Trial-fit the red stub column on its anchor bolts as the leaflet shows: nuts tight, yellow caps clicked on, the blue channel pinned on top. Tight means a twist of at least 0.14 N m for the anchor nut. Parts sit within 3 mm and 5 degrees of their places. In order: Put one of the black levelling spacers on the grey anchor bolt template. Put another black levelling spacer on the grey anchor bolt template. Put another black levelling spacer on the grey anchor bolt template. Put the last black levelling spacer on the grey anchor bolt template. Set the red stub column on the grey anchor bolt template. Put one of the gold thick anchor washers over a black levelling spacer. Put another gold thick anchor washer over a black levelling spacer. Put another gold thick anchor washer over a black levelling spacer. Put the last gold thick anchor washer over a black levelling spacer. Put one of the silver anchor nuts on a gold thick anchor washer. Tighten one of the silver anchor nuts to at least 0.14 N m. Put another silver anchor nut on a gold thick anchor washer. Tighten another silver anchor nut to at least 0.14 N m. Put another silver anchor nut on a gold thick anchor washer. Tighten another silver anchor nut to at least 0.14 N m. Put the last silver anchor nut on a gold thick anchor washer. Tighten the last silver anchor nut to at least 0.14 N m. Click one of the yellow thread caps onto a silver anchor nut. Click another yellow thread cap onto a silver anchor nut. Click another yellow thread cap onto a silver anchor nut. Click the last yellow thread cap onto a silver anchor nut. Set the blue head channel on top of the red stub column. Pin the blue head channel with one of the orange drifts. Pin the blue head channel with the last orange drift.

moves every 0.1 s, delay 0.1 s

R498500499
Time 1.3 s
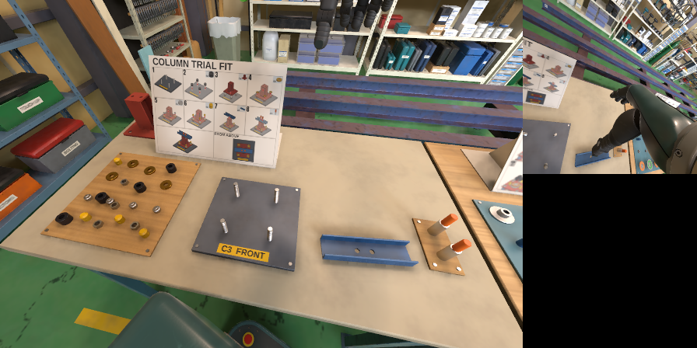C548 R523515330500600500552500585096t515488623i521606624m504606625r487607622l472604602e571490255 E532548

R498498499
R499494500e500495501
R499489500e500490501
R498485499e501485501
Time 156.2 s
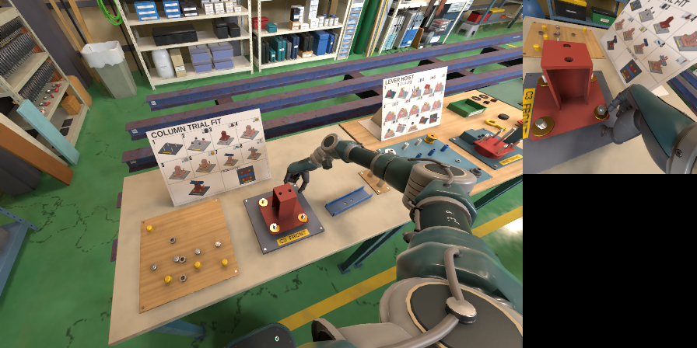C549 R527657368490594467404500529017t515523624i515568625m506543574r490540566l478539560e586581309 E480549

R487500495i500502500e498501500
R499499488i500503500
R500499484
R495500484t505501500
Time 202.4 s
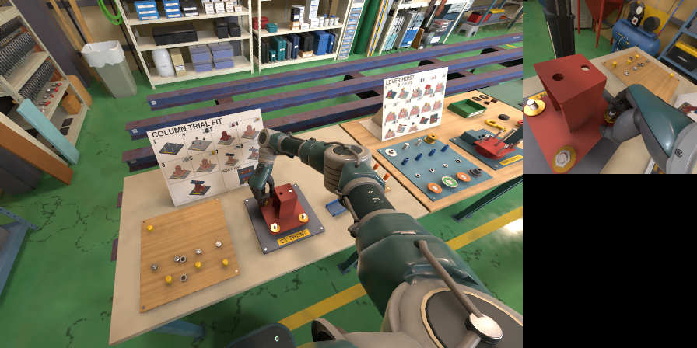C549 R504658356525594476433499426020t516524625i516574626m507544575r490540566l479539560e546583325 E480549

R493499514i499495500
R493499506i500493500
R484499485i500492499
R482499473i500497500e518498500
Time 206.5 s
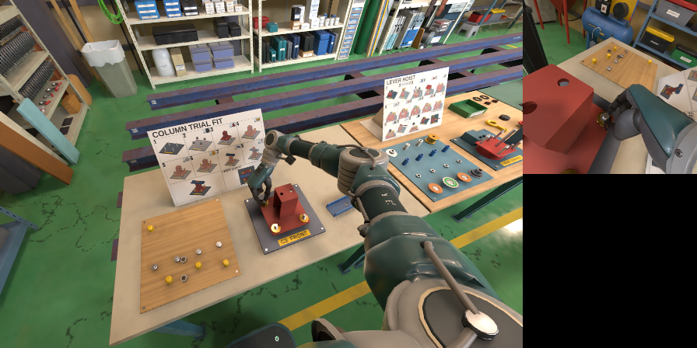C549 R500658354517594470412500452002t509535623i516559624m507545563r490541557l478541551e557583323 E480549

Rt512523490
hold
Rt507514495i503483493
Rt501503499i500497499
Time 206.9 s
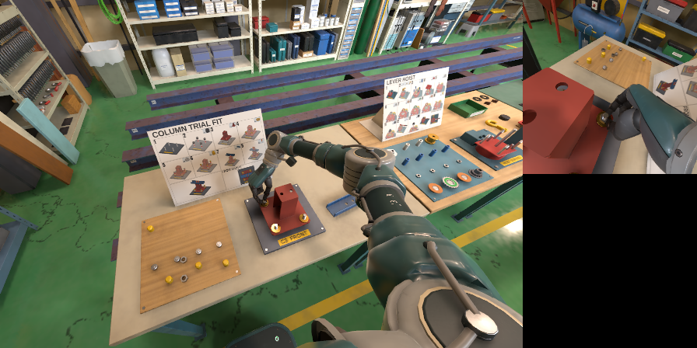C549 R500658354515594469410500456000t508538621i516558624m507545562r490543556l478541551e558583322 E480549

Rt500499500i500501500
Ri500501500
Rt501498500i500501500
Rt502497500i500501499
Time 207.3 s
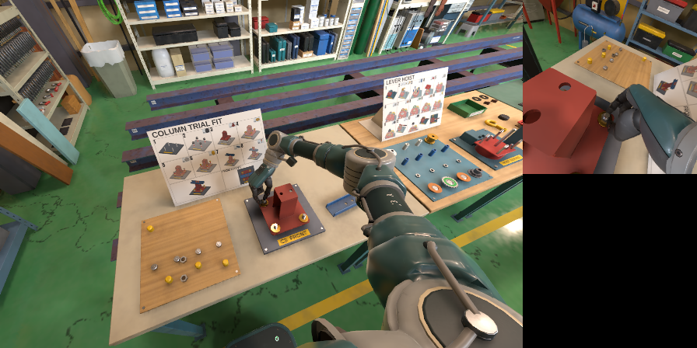C549 R500658354515594469410500456001t505537621i515562625m507545562r490543556l478541551e558583323 E480549

Rt505489502i500507500m500499503r500498502l500499501
Rt508486503i500509500m500499504r500497504l501497503
Rt510486503i500510501m500499508r500498506l501498505
Rt505494502i500503501m499499507
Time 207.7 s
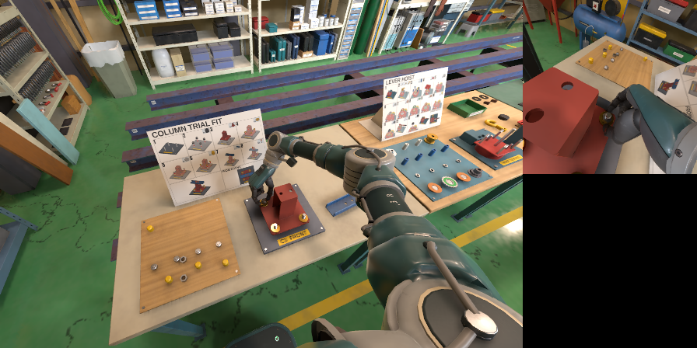C549 R501658354515594469410500455016t512525623i515570625m507544566r490540559l479539553e558583323 E480549

Rt502500501m499500506r500500503l500500502
Ri500498500m500500504r500500502l500500502
Rr500500502
Rr500500502l500500502
Rr500500502l500500502
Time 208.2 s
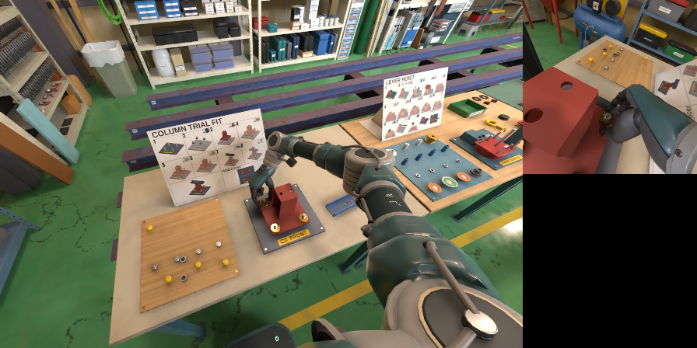C549 R501658354516594469411500455019t515523625i515571625m507543574r490540564l479539558e558583323 E480549

R499498498500495500500r500500502
R498496498500482501500
R497495497501471501500
R497497497501467500500
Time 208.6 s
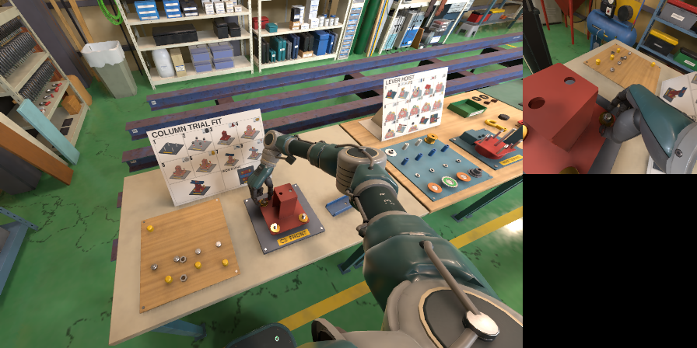C549 R500658354520594472420499440019t515523625i515571625m507543574r490540566l478539559e554583324 E480549

R498499497500467499500
R498499496500467499500e463496504
R499499496500467500500e467495504
R499500496500467500500
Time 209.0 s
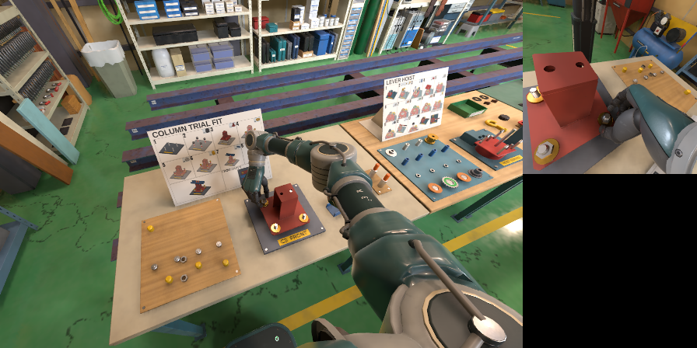C549 R501657354531594486458500409019t515523625i515571625m507543574r490540566l478539559e540582326 E480549

R499501496500472499500
R499501497500485499500
R500501498
R501501498500500500500
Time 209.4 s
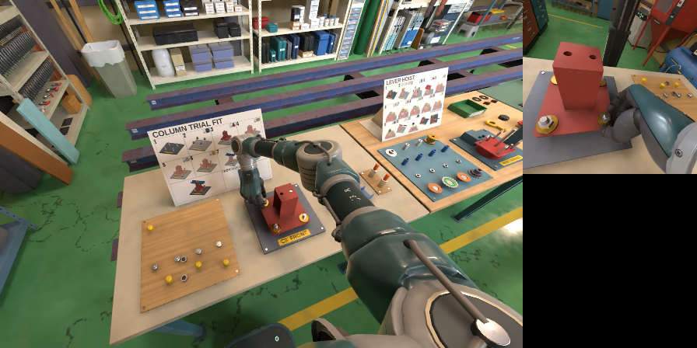C549 R501658354534594496489500401019t515523625i515571625m507543574r490540566l478539559e532581326 E480549

R500500498
hold
hold
Rt500506500i500496500
Rt500511499i500491500
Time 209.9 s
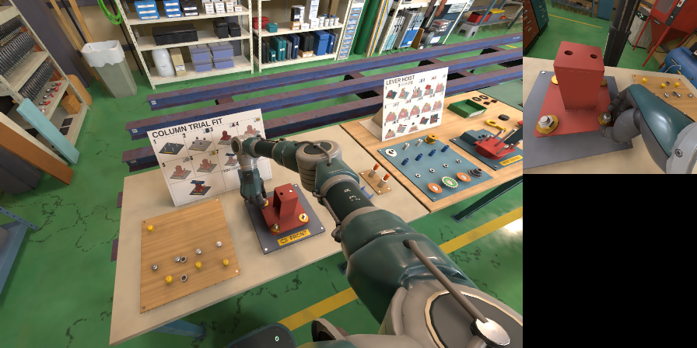C549 R501658354534594496489499401019t515523625i515571625m507543574r490540566l478539559e532581326 E480549

Rt499511499i500489500
Rt500505500i500495500
Rt500498500i500497500
Rt501510497i502489497m500500499r500500499
Rt502523491i504477491m500500497r500500497l501501498
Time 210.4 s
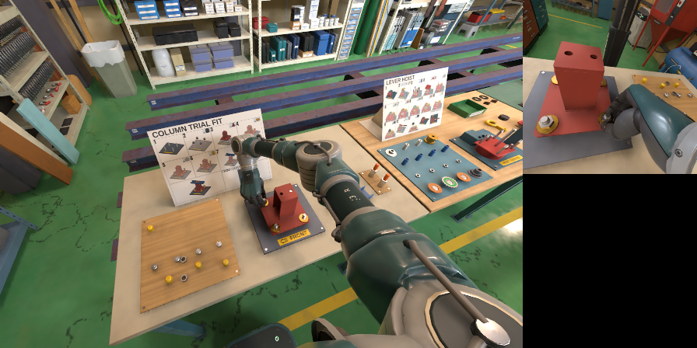C549 R500658354534594496489499401008t515530625i515563626m507543574r490540566l478539559e532581326 E480549

Rt503533485i506468484
R500499499500504500500t503531486m500500497r500500497l501501497
R500499499500514500500t503529487i505470485m500500497r500500497
R500499500501523500500t502521492i503478491m500500497l500500498
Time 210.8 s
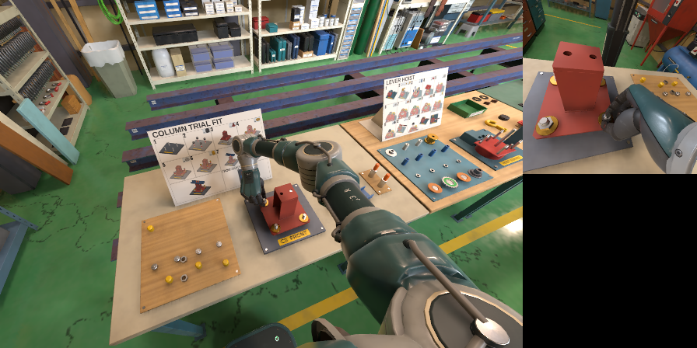C549 R501658354533594494484499401006t515532624i516562626m507543571r490540562l479540557e532581326 E480549

R500499500501526500500t502513496i501486495m500500497r500500497l500500498
R500499500500527500500m500500497l500500498
R499500500500527500500t505515495i503483493m500500497r500500497l500501498e519501499
R501500500500527500500t505518494i503481493m500500497l500501498
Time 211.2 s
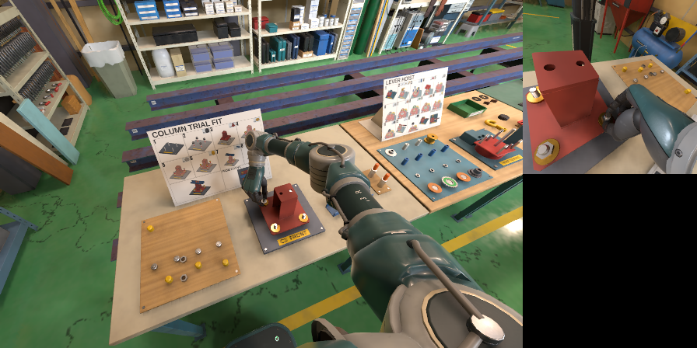C549 R500658354529594481447499415006t512532624i515562626m507544567r491540559l479540554e539583325 E480549

R502500499500527500500t505523492i504478491m500500497r500501498l500501498
R502500499500527500500t507529488i505472487m500501498l500501498
R502500499500527500500t508532486i506468484r499501499
R502500499500523500500m500501499r499501499
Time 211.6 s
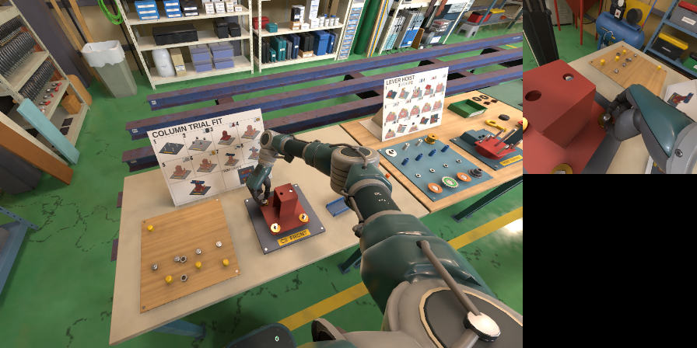C549 R500658354520594472419500442005t508533623i517562626m507544563r491541557l478542552e551583324 E480549

R501500499500513500500
Rt510529488i504470485r500502499
Rt509527488i504472486
Rt508527489i504474488
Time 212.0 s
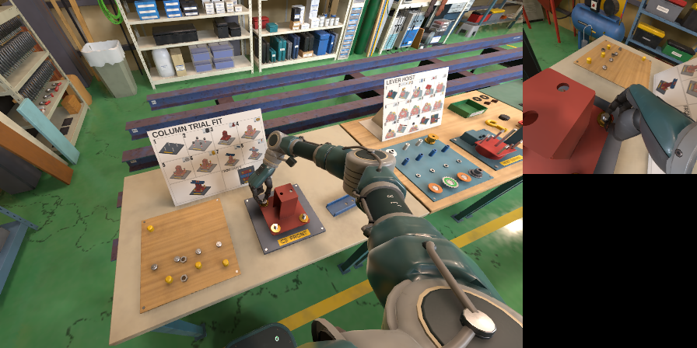C549 R500658354515594469410500457003t509534623i517559625m507545563r490542556l478542551e558584322 E480549

Rt505517494i502484493
Rt501503499i500497499r500499500
Rt500499500i500501500
Rt501498500i500501500
Rt501497500i500501500
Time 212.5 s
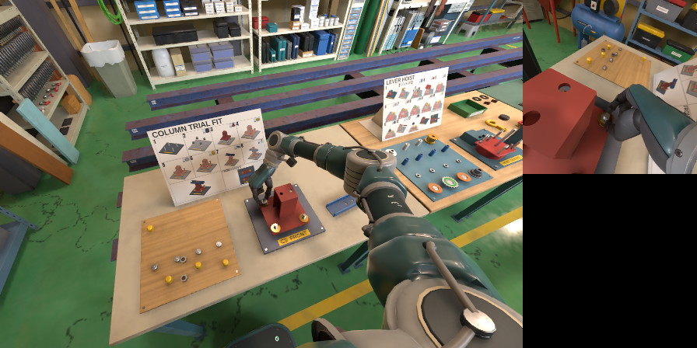C549 R500658354515594469410500457005t508533623i517562625m507545563r490542556l478542551e559584322 E480549

Rt501497500i500501499
Rt503491501i500507500m500499503r500499502l500499502
Rt504492501i499509500m500499506r500499506l500499503
Rt505494501i499509500m499500507r500499506l501498506
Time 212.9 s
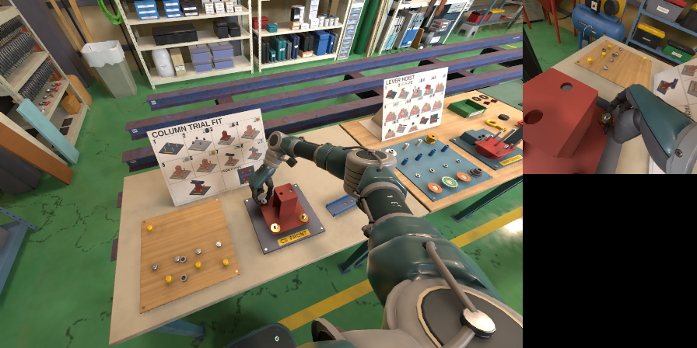C549 R501658354515594469410500456014t510527623i516567625m507544564r490541557l478541552e558584322 E480549

Ri499502500m499500506r500499503
Rm500500505r500500502l500500503
Rt501500500m500499504r500500502l500500502
Rm500500502r500500503
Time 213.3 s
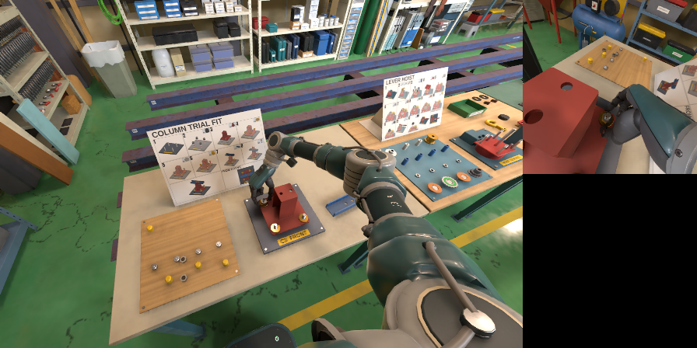C549 R501658354515594469410500456020t514523624i515571625m506544572r490540562l478540557e558584322 E480549

Rm500500501
Rm500500501r500500502l500500501
R499492497t501499500e502494502
R496476496501499501500l500499501e510485501
R490466490503497502500
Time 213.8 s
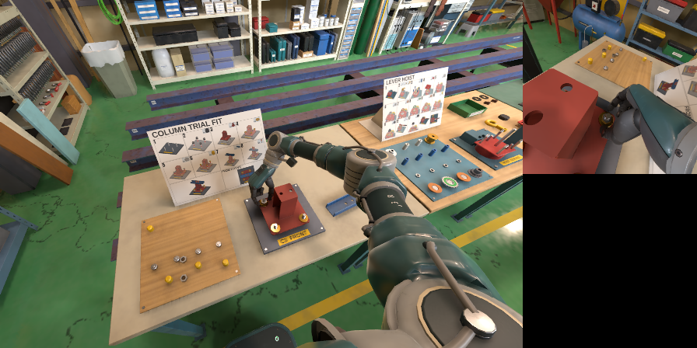C549 R500657354515594469410500456019t514523624i515571625m506543574r490540566l478540559e559583322 E480549

R476472479506494503500
R464483470509491505500
R460490467510489506500
R463495468511488507500e496499502
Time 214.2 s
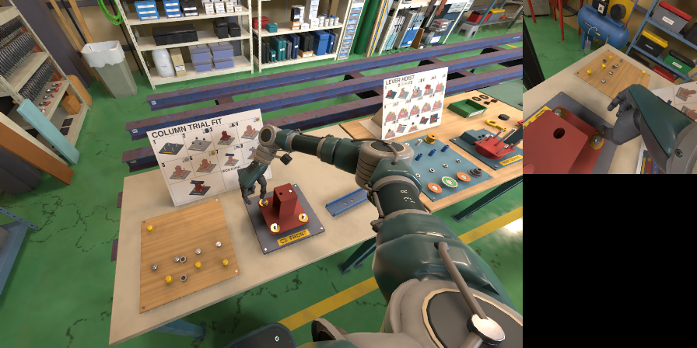C549 R491646347513597478414500448020t515522624i515571625m506543574r490540566l478539560e564578323 E480549

R466498470511488508500e495500502
R468499471510488509500e494503501
R469500472509488510500e492506501
R469502473509488510500e492507500
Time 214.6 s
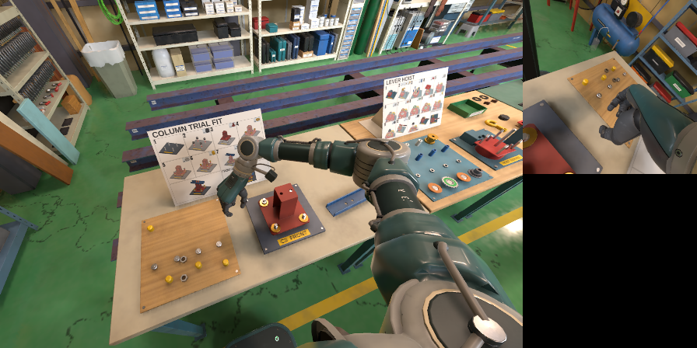C549 R476645335504600496425500434020t515522624i515571625m506543574r490540566l478539560e562578323 E480549

R470503474509488510500e490508500
R471503474509488510500
R470504474508488510500
R469505473508488511500
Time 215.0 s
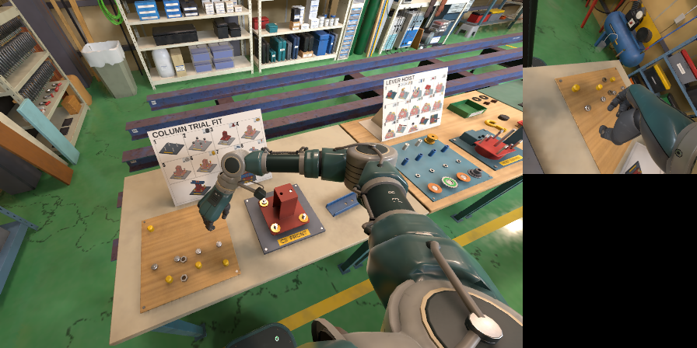C549 R462646324488599509439500421020t515522624i515571625m506543574r490540566l478539560e558581324 E480549

R468506472507488512500
R467508471506488512500e482514498
R465512470506489511500e477515497
R466517472505490510500e476519494
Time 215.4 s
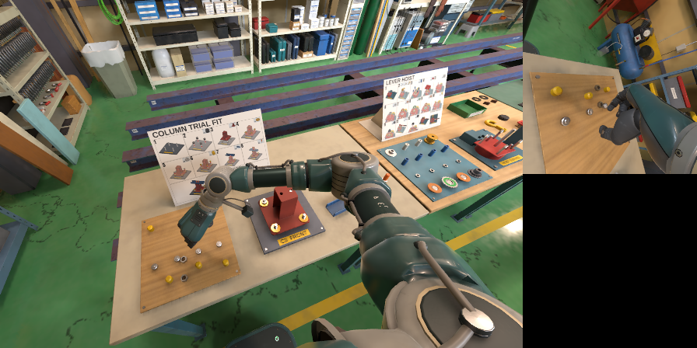C549 R448649313469594515454499411020t515522624i515571625m506543574r490540566l478539560e550587323 E480549

R473524477504492508500e480522491
R483524484503495506500e486519491
R492514492
R498503498500499501500
